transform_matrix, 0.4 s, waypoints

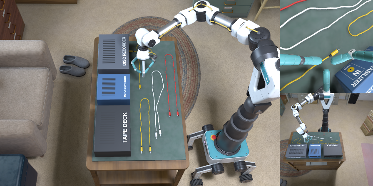R 600 -332 73, 2 37 -93, 90 40 18, 22, tips 0 -17 167, 15 8 167, -15 9 167. Base. Camera 778 775 1785, -7 -50 -86, -99 11 2
matrix: -0.440 0.897 0.024 0.600 0.836 0.401 0.374 -0.332 0.326 0.185 -0.927 0.073; gripper: 0.022; thumb: 0.000 -0.017 0.167; index: 0.015 0.008 0.167; middle: -0.015 0.009 0.167
base: 0.000 0.000 0.000

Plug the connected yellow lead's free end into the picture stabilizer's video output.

matrix: -0.413 0.910 0.040 0.622 0.851 0.371 0.371 -0.286 0.323 0.187 -0.928 0.005; gripper: 0.021; middle: -0.015 0.008 0.167
